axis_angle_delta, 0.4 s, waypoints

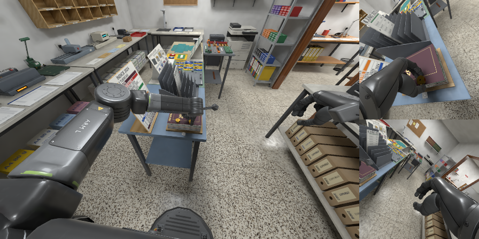R 388 -323 341, 34 -1 -94, 94 -2 34, 14, tips 15 32 124, 23 61 125, 6 62 126, -10 40 66, -22 39 59. L 581 14 79, 0 0 -100, -96 -27 0, 23, tips 15 -26 125, 24 -64 126, 6 -64 126, -10 -40 66, -21 -39 60. Base. Head 8 45. Camera 73 9 601, 70 10 -71, 14 -99 0

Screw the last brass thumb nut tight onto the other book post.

right position: 0.0 0.0 0.0; rotation: 0.95 0.32 0.03 0.7; gripper: 1.5; thumb: 0.0 0.0 0.0; index: 0.0 0.0 0.0; middle: 0.0 0.0 -0.1; ring: 0.0 0.0 0.0; little: 0.0 0.0 0.0
left position: -0.1 0.0 0.0; rotation: -0.19 -0.02 -0.98 0.5; gripper: 0.5; thumb: 0.2 -2.3 -0.7; index: -0.2 0.8 -0.3; middle: 0.0 0.9 -0.4; ring: 0.0 0.0 -0.3; little: 0.1 0.0 -0.3
base: 0.0 0.0 0.0
